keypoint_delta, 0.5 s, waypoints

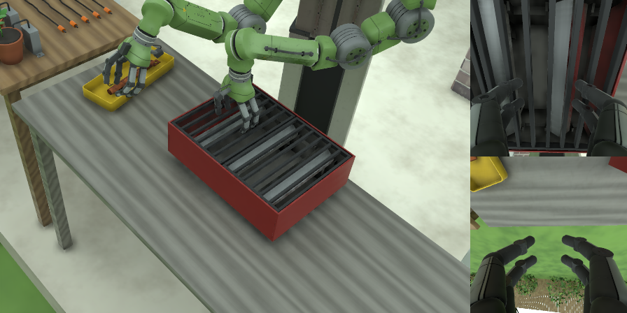R -240 1032 1219, -44 86 -27, 64 9 -76, 42, tips 19 -29 146, 18 29 146, -18 29 146, -18 -28 146. L 89 1105 1200, 0 100 -1, -69 1 72, 83, tips 18 49 146, 18 -50 147, -18 -50 147, -18 49 147. Base. Camera 1263, 6 73 69, 100 -8 0

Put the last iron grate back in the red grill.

R500500500498499504504500497t500500500i500501500m500501500r500499500 L550441502462491491462503479t500500501i500499500m500499500r500501501 B500500500
